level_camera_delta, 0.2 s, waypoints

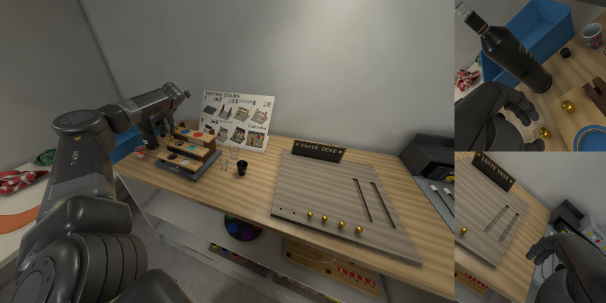R 473 277 37, 3 100 8, 37 -9 92, 72, tips 15 3 125, 24 90 126, 6 90 125, -10 40 66, -21 39 59. L -301 361 659, 0 100 0, 89 0 -46, 24, tips 15 -27 124, 23 -66 125, 7 -67 125, -10 -40 66, -22 -39 60. Base. Head 37 34. Camera 511, -2 59 80, 100 3 0

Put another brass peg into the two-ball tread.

R500500500500500500500t500500500i500500500m500500500r500500499l500500499 L501506500500500500499t500500500i500500500m500500500r500500500l500500500 B500500500
